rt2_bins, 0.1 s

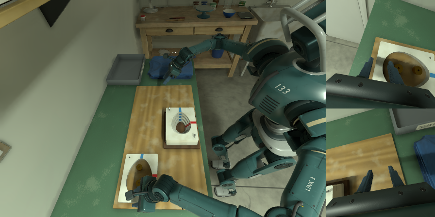R 543 -297 133, 57 1 -82, 1 -100 -1, 44. L 654 347 56, 57 0 -82, 0 -100 0, 41. Base. Camera 516 463 749, 4 -64 -76, -100 -2 -4

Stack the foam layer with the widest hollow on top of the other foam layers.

0 128 128 128 128 128 128 153 127 128 125 128 128 128 160 128 128 128
